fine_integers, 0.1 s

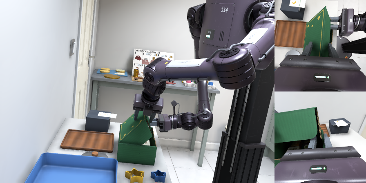R 305 -189 104, 93 -33 -14, -34 -94 -4, 24. L 354 -77 166, -13 -56 -82, -95 31 -6, 53. Base. Camera 816 956 547, -37 -90 -23, -93 35 12
30452,-18875,10363,21932,-4217,19151,2436,35441,-7668,16608,15305,-21409,5469,5302,0,0,0

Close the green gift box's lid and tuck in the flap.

30472,-18904,10336,21945,-4200,19175,2436,35515,-7635,16403,15343,-21395,5448,5199,13,0,0
